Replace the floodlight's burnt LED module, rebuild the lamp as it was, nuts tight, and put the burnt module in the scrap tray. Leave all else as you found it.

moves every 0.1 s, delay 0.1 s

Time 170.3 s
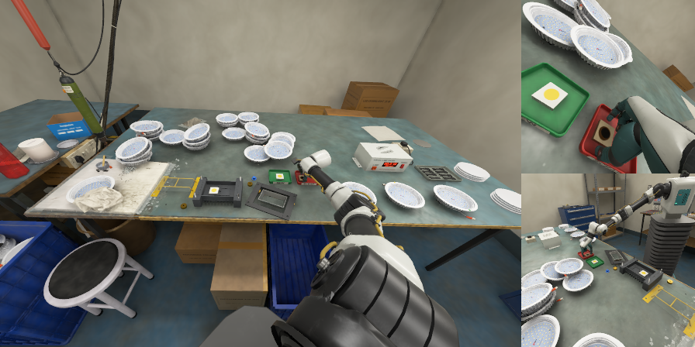C541 R565655425500600501502499600033t515514625i515580625m506544572r490541563l478540557e570595319 E455538

Rm500500502r500500502
hold
Rr500500502l501500501
R499491498r500499501
R497479498r500499501
R488469499l500499501
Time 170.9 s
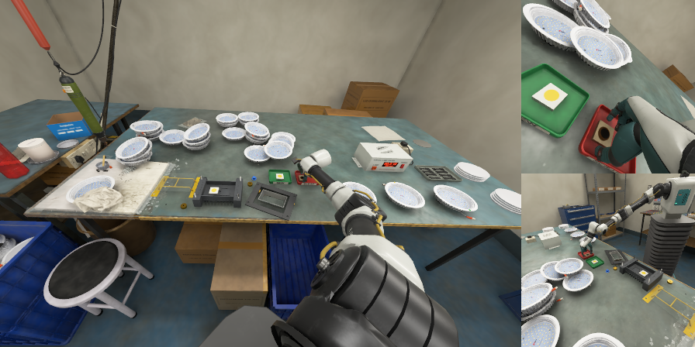C541 R564652425500600501502499600033t515514625i515580625m506544574r490540566l479540559e571594319 E455538

R474467500
R459475500
R449487502
R449498502499499500500
R456503502
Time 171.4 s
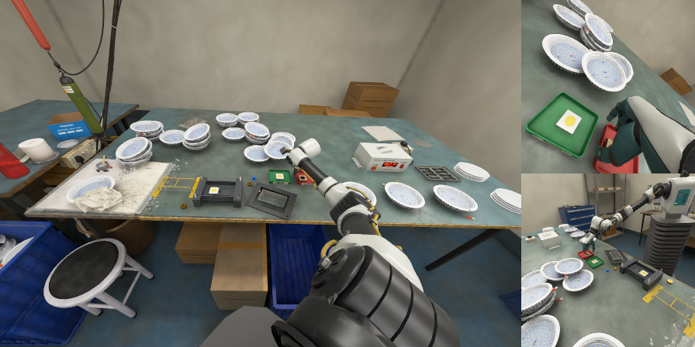C541 R543643426500600500501500600033t515514625i515580625m506544574r490540566l478539560e563598322 E455538

R469504501
R482502500
R493500499
R498498498
hold
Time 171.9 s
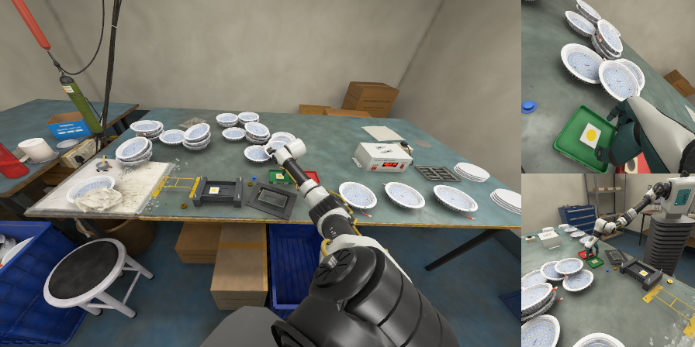C541 R536645427500600500501500600033t515514625i515580625m506544574r490540566l478539560e554602323 E455538

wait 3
R495505497
R491511496500499500500
R491516496
R496515498
R500515498
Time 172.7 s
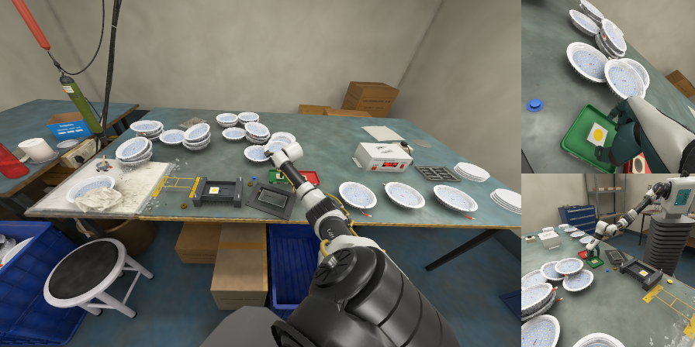C541 R533650426500600500500500600033t515514625i515580625m506544574r490540566l478539560e551604322 E455538

R501512499
R500507498
R499502498
hold
Rt501505500i500495500
